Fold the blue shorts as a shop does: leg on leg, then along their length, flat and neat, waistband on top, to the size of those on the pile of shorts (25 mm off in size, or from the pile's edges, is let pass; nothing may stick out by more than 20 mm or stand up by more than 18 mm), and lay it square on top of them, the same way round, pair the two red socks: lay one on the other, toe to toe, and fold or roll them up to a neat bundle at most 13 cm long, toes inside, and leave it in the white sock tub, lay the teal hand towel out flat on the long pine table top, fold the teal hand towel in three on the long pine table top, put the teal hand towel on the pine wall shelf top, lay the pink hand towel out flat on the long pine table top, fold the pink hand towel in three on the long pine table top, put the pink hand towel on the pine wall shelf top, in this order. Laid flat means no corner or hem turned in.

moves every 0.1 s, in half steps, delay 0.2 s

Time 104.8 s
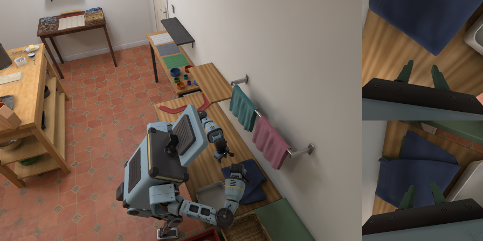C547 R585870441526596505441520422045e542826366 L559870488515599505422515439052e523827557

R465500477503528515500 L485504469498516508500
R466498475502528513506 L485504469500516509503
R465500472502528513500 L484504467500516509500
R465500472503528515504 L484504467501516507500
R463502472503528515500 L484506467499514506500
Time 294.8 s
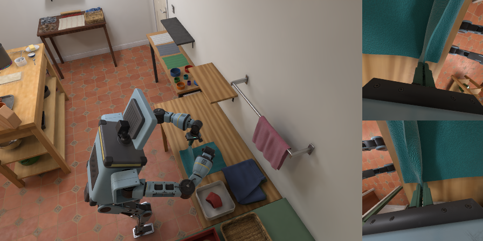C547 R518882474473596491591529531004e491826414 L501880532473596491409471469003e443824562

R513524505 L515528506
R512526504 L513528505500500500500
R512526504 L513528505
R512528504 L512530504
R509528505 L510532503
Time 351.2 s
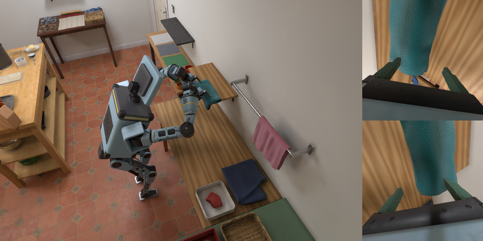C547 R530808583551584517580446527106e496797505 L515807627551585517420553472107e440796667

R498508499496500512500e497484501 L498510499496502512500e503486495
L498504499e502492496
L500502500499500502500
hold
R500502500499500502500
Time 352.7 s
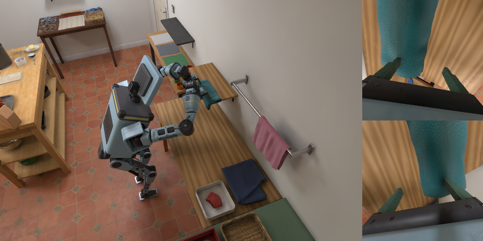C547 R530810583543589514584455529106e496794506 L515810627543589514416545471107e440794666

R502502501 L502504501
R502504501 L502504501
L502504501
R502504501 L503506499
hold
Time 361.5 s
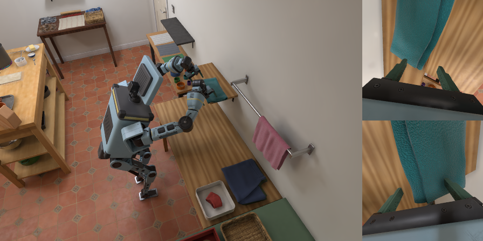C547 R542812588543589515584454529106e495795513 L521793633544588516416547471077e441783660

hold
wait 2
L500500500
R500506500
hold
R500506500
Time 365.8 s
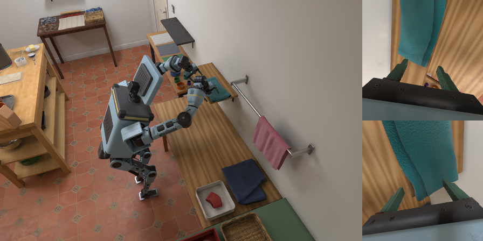C547 R546800590548586516581450529093e492787517 L521787632554582518422557473071e439783662

R503452481511496470500 L507480495512496473500
R506454480511496470493e506498449 L508480493511496470500
R505462482511496470500e505500451 L506482492511496470500
R504468484513496471496 L506484492512494473495
R507476483513496471500 L506486492512494473500e495498506
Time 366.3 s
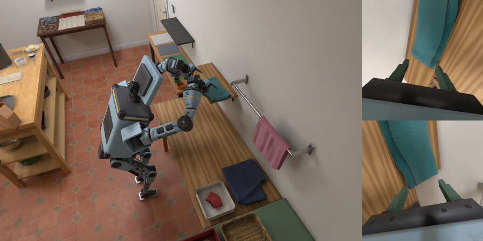C547 R545786586567569526565428525079e494786505 L522781630572564527441577477068e437784666

R508478484513496471496 L506486492514496473500
R508480484515496472500 L505488494514496473500
R509482487515494472495 L506488492514496473496
R510482485514494469500 L506488492514496473500
R510482485514496469496 L506488492514494473497
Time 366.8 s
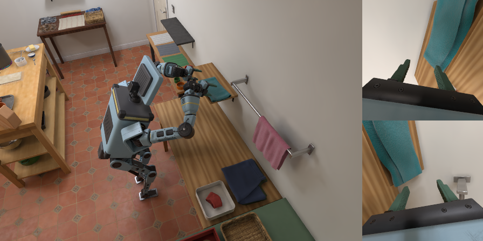C547 R547780581582545536541410517066e495792492 L524778628584539537464592485059e437784667

R512486486515496472500 L506488492513494471500
R513488489515496472495 L506490492513496471500
R515488488515496472500 L506492492514496473500
R515490488513496471496 L506492492514494473495
R515492488514496469500e496530473 L506494492514494473500
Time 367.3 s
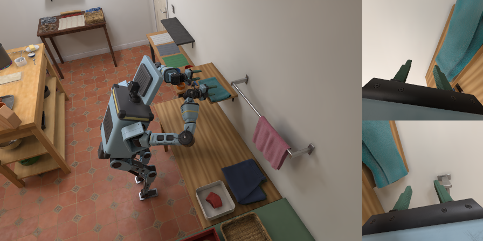C547 R551775578589512544511401504057e495800483 L526774625589508545492600497056e438787666

R515494488515496472500e496534478 L506494492514496473500
R512498490512496477500e497534485 L505496494512496477500
R510502494508498481500 L503500495508498484500
R506498497504498488500 L502498496505498491500
R503500499502500496497
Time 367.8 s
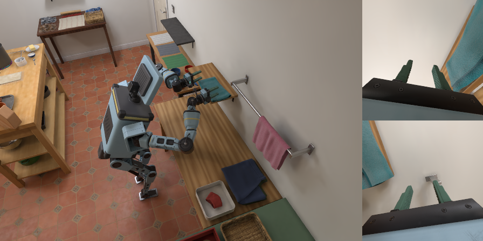C547 R554774575587486547488401493053e494809478 L527773623587484548514599507051e440789664

hold
hold
R500500500
hold
hold
hold
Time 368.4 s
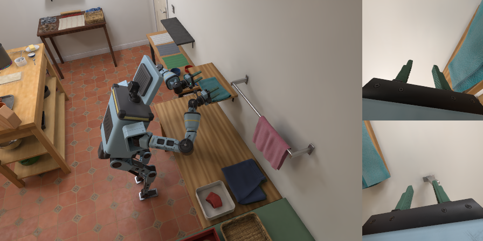C547 R555774575587484547486401493050e494810478 L527773623586483548515598508051e441789663

B500497500
B500494499
B501492498
B501490498
B501487497
B501484497
B501481496
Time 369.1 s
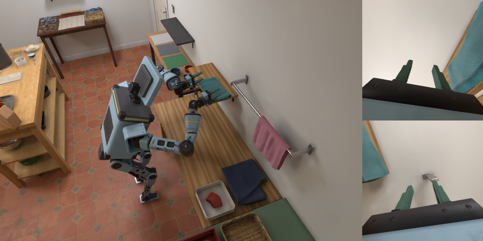C547 R556774570587484547486401493050e495810472 L529773619586483548515598508051e443789658

B501479496
B501477495
B501475495
B502473495
B502471494
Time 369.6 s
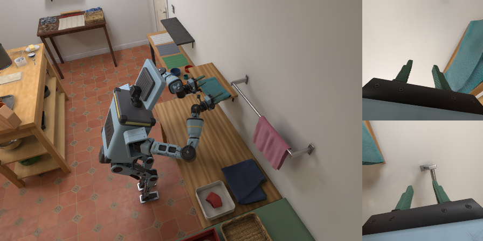C547 R561774557588484545486401493050e498810459 L534773606587483546516598508051e449789646

B502469494
B502467494
B502466493
B502465492
B502464493
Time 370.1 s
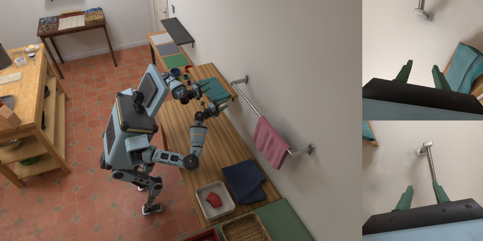C547 R568774535589484543486401493050e503810441 L543773584588483544516598508051e458789629

B502462493
B502461492
B502461492
B502461492
B502460492
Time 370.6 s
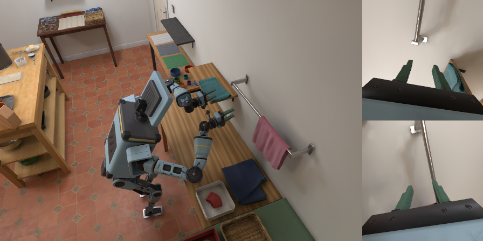C547 R575774510590484541486401494050e507810418 L551773560589483541516598507051e468789607

B502460492
B502461492
B502461492
B503461492
B503462493
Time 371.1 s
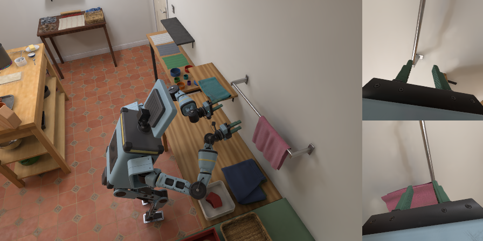C547 R581774486591484538485401494050e510810394 L558773537591483539516598507051e477789584

B502463493
B502464493
B502465493
B502466493
B502468493
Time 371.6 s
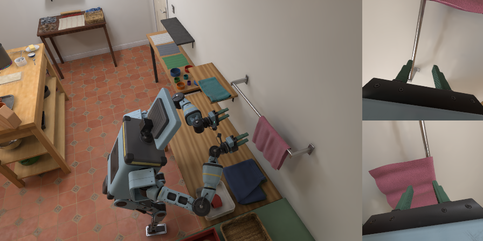C547 R586774462592484536485401494050e514810371 L565773513592483536516598506051e486789562

B502469494
B501471494
B501474495
B501476495
B502478496
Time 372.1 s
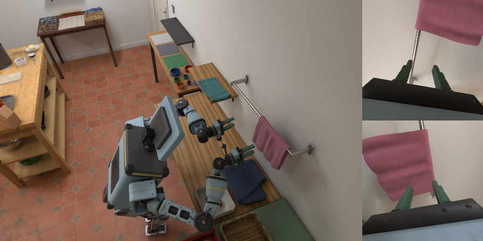C547 R591774439593484533485401495050e515810353 L571773491592483534516598506051e492789545

B502480496
B501482496
B500485497
B500488498
B501490498
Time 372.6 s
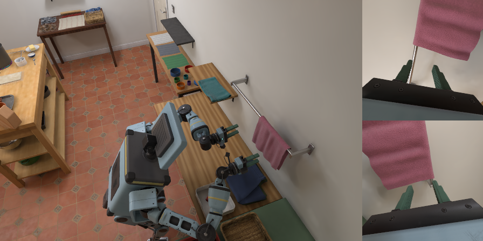C547 R593774426593484532485401495050e516810341 L574773479593483533516598506051e496789533

B501493498
B501496499
hold
hold
hold
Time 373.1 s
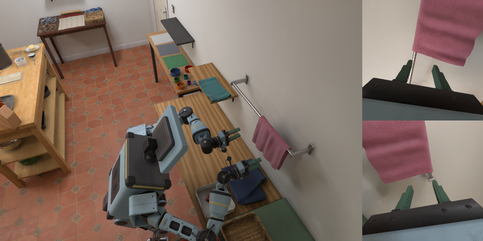C547 R594774422594484531485401495050e517810338 L575773475593483532517598506051e497789530

hold
hold
R504512502502500496500 L504514502502500496500
R507526504502500492500 L507528504504500493500
R512540504504500488500 L512544504503500490500
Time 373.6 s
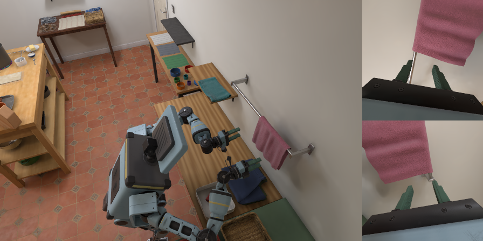C547 R594774423594484531484401495050e517811338 L575773475593482532517598506051e497790530

R516544504505500487500 L516552504505500487500
R518548505506500485500 L518556505506500485500
R519548508506498485500 L517556507506500485500e504532500
R520550508506498485500 L519554508506500485500e505528494
R521548507506500485500 L521552507506500485500
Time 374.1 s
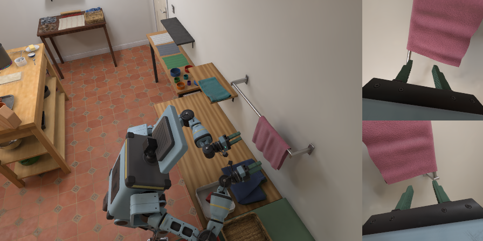C547 R597785424591472531473404491050e516824340 L579786476590471531528596509051e499799530

R520548508507500483500e496550525 L521552507507500486500
R523550508505500482500 L522554509507500486500
R525546509505500482500 L525550509506500485500
R528542508507500483500 L525548509507500483500
R531546510507500483500 L527550509507500483500e509534475
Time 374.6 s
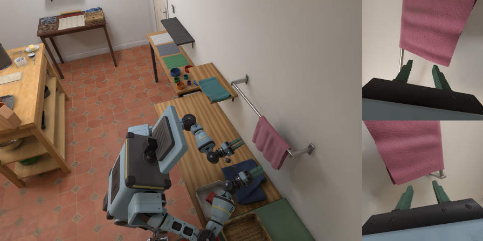C547 R603798426585456529459410486050e515838347 L585800478585456529541590515051e500809527

R532546512507502483500 L528548510507500483500e510532469
R532544512507502483500 L532546512507500483500
R532540512507500483500 L532544512507502483500
R528534510505500487500 L527538509505500487500
R520524508503500490500 L519526508503500490500
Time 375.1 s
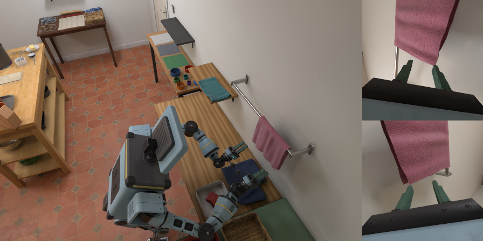C547 R612810429577441526444419481050e516844361 L593813481576441526556581519051e502819519

R510512503501500494500 L510514503503500495500
L502504501501500498500
R501498498
hold
L502500501
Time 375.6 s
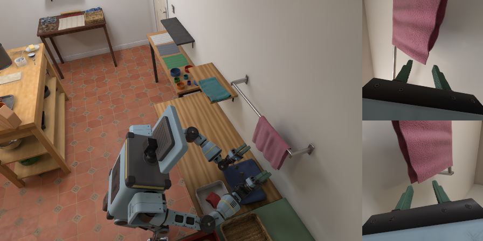C547 R615814430572435525439424479050e517842367 L596818482572435525561576521051e502823515

hold
R502500501 L504500502
R507498504 L507498504
R511494508 L513494505
R513492509 L517490507
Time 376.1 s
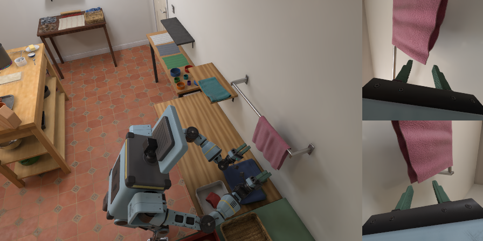C547 R616814430572436525439423479050e517842368 L597818483572436525561577521051e502823515

R513492509 L519488508
R514490507502500501500 L517486507
R514486507 L515484506
R514484507 L515484506
R513482505499500502500 L513482505
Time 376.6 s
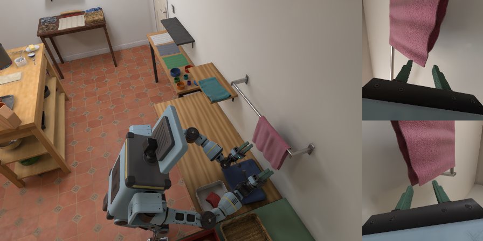C547 R620811433572435525439424478050e519839373 L602815484572436525561576521051e503822512

R510480503 L510480503
R506478501 L505478503
R502478501 L504476502
R500478500 L500478500
R501482498 L500484500
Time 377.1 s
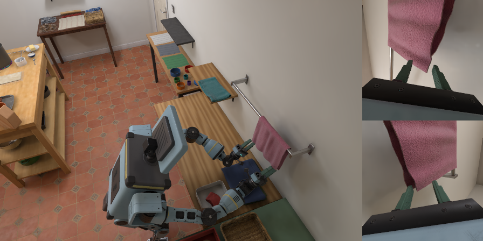C547 R622805434573436525440423479050e520835374 L604809485572436525561576521051e504819512

R500488500 L500490500e502486501
hold
hold
R500500500 L500502500500500500497
hold
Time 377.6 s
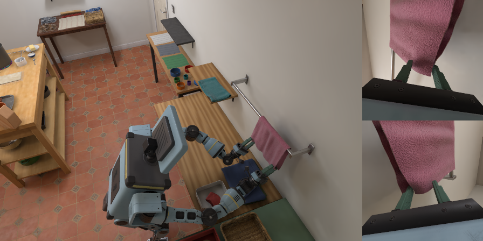C547 R622803434573436525440423479050e520835374 L604806485572436525561576521051e504817513

L500500500
hold
hold
hold
L500500500500500500503
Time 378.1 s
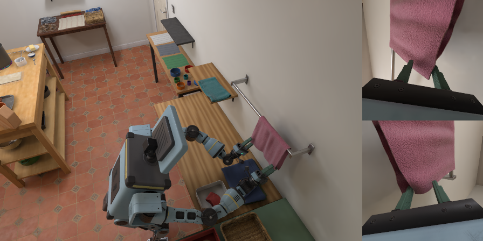C547 R622803434573436525440423479050e520835374 L604806485572436525561576521048e504817513

hold
hold
hold
hold
hold
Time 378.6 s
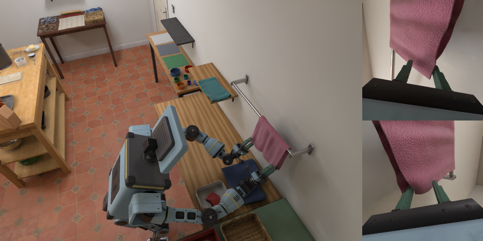C547 R622803434573436525440423479050e520835374 L604806485572436525561576521051e504817513

hold
hold
hold
hold
hold
hold
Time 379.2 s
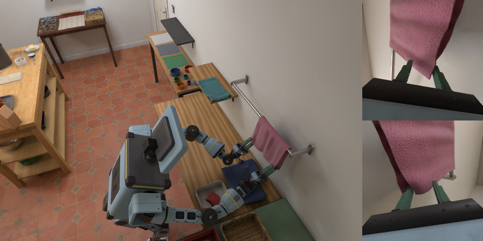C547 R622803434573436525440423479050e520835374 L604806485572436525561576521051e504817513

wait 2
R500504500
R500506500499500497500
R500508500 L498500499499500502500
R502506501500500500494 L500500500499500502493
R502508501 L502502501
R504506502500500500491 L503504499500500500488
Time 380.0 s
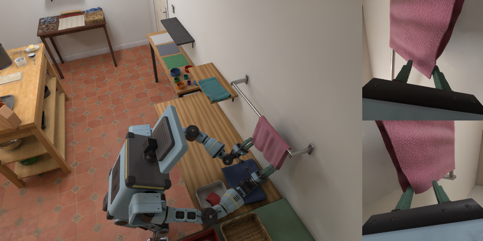C547 R622804434572435525439424479045e520835374 L604806485573436525560577521048e504817513

R506506501 L504506500
R506506501500500500490 L505506503500500500492
R506508501500500500490 L505508503
R505506503500500500492 L506508501500500500492
R505506503 L506508501
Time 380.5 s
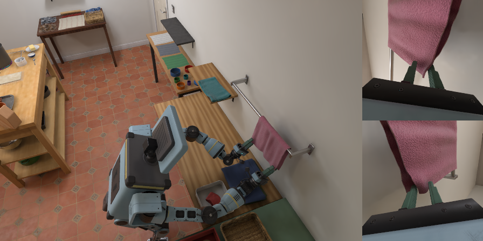C547 R624806434572435525439424479026e520834377 L605808485573436525560577521028e504818512

R505508503500500500493 L504506500500500500493
R506508501 L505506503
R504506500500500500493 L505508503500500500495
R504506502 L504508502
R504506502499500502495 L504506500500500500495
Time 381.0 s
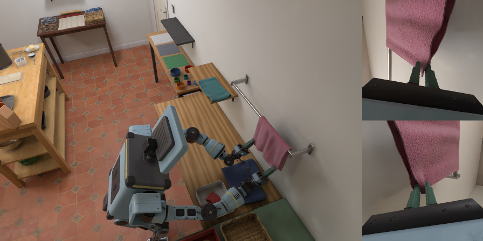C547 R625808434572435525439424479011e521833380 L607809486573436525560577521006e504820510

R504504502500500500495
R504504500500502500495 L502502501
R502502501500500500495 L502502501
R500500500502500501495
hold
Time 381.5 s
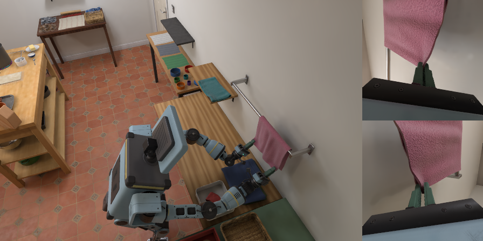C547 R626809435572436525439424480004e520833382 L608811486573436525560577521003e504821508

R500502500500500500500
hold
R500500500500500500490
hold
R500500500
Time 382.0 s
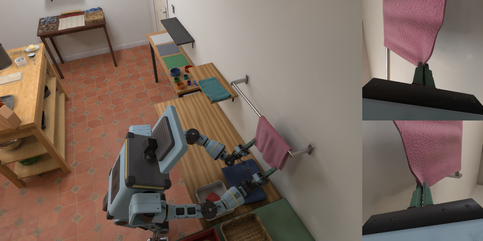C547 R626809435572435525439424479004e520833382 L608811486573436525560577521003e504821508

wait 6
L499500502
hold
hold
hold
hold
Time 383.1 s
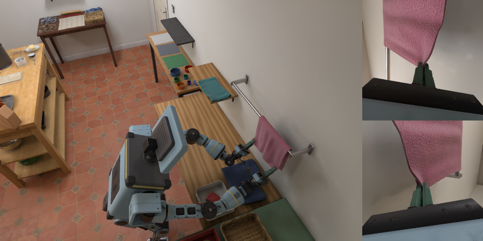C547 R626809435572436525439424479004e520833382 L608811486573436525560577521003e504821509

hold
L501502498e496518500
Le494532503
Le493534505
Le493530505
Le493528501
Le492530498
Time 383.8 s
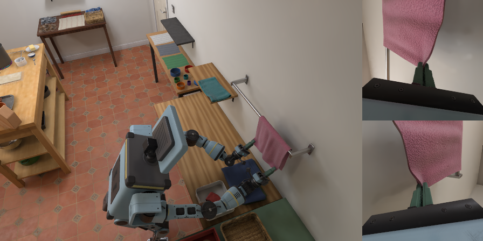C547 R626809435572436525439424479004e520833382 L608810486573436525560577521003e503827509

Le490530497
L500502500e491530495
L500502500e492528494
Le491528491
Le490528488
